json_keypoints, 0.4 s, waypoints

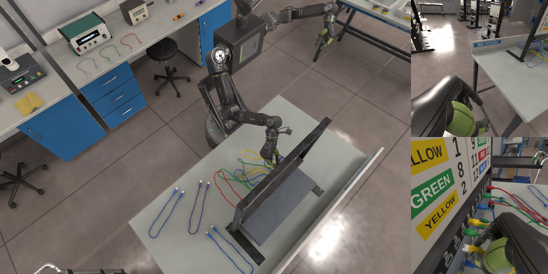R 664 -384 199, 63 0 -78, 1 -100 0, 2, tips 15 33 124, 16 57 126, 7 45 63, -10 42 57, -22 42 52. L 332 422 284, -11 -63 -77, -99 17 1, 14, tips 15 -26 124, 15 -67 126, 7 -44 74, -10 -40 66, -21 -39 60. Base. Camera 810 -914 1322, -40 29 -87, 67 74 -6
{"right": {"points": [588.7, -384.2, 292.2, 664.3, -372.5, 199.1, 664.4, -394.8, 199.1], "thumb": [15.3, 33.4, 124.1], "index": [15.9, 56.7, 125.7], "middle": [6.8, 44.8, 63.3], "ring": [-10.5, 42.4, 56.7], "little": [-22.0, 41.8, 51.5]}, "left": {"points": [345.6, 497.4, 376.0, 315.1, 424.5, 284.0, 349.0, 418.8, 283.7], "thumb": [15.4, -26.3, 124.5], "index": [15.3, -67.3, 125.6], "middle": [6.6, -43.8, 74.4], "ring": [-9.9, -40.1, 65.9], "little": [-21.0, -39.4, 59.5]}, "base": [0.0, 0.0, 0.000]}

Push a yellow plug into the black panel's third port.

{"right": {"points": [588.7, -384.9, 293.1, 663.9, -373.6, 199.7, 664.1, -394.0, 199.6], "thumb": [18.3, 51.4, 118.1], "index": [18.9, 39.1, 118.8], "middle": [6.7, 44.7, 63.1], "ring": [-10.7, 42.7, 56.4], "little": [-22.0, 41.8, 50.5]}, "left": {"points": [345.3, 497.3, 376.1, 315.0, 424.5, 284.0, 348.7, 418.8, 283.8], "thumb": [16.3, -26.9, 124.5], "index": [16.0, -66.4, 125.6], "middle": [6.6, -43.9, 74.6], "ring": [-9.9, -40.0, 65.5], "little": [-20.7, -39.4, 59.6]}, "base": [0.2, 0.0, 0.001]}
